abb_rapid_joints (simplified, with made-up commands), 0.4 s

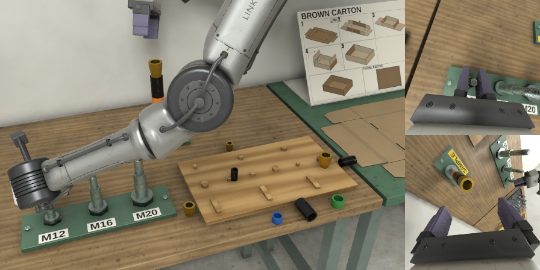R joints 31 10 -41 91 49 -94 31, 481 -1 301, -8 41 -91, -25 87 41, 94. L joints 16 21 13 45 71 -62 83, 507 419 96, 52 -54 -67, -72 -69 0, 17. Torso joints 653. Base. Camera -68 915 672, 33 -77 -55, -92 -39 -1
T_ROB_R: MoveAbsJ [30.8,9.7,-40.8,91.2,48.5,-94.2,31.2], v10, fine, tool0;
T_ROB_R: g_MoveTo 94.0;
T_ROB_L: MoveAbsJ [15.7,21.2,13.3,45.1,71.0,-62.1,83.4], v10, fine, tool0;
T_ROB_L: g_MoveTo 17.0;
Set_torso [653.1];
Set_base [0.0,0.0,0.0];

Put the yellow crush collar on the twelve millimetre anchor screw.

T_ROB_L: MoveAbsJ [16.8,21.1,13.2,42.3,71.0,-61.3,81.4], v30, fine, tool0;
T_ROB_L: g_MoveTo 28.3;
